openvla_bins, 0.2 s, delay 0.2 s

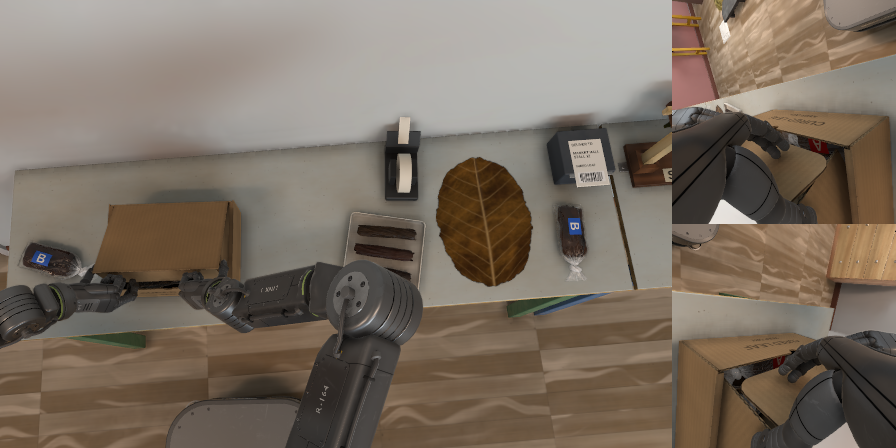R -245 97 1100, -8 -53 84, -83 51 24, 60, tips 13 3 104, 19 75 105, 5 75 105, -8 34 55, -18 33 50. L -428 103 1102, 6 -53 84, -86 -46 -23, 58, tips 13 -4 105, 20 -75 105, 6 -75 105, -8 -33 56, -18 -32 50. Base. Camera 1231, -1 -26 -96

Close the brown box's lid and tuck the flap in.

129 131 132 126 129 123 141 128 128 128 128 128 128 128 128 128 128 128 128 128 128 128 128 131 133 127 128 132 137 128 128 128 128 128 128 128 128 128 128 128 128 128 128 128 128 128 128
